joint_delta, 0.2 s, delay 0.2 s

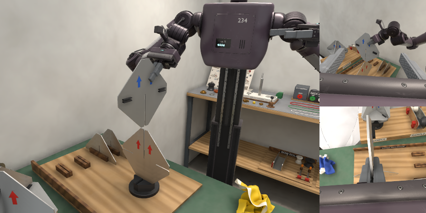R joints 22 48 -41 140 39 -102 -151, 478 -219 459, 70 -21 -68, -29 -96 1, 3. L joints -21 43 56 144 -62 43 -104, 333 173 618, 32 -94 -7, -94 -33 3, 110. Torso joints 940. Base. Camera 1216 130 634, -87 -37 -33, -40 92 2

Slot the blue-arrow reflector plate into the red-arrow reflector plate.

R479514490500503534515497 B500500500
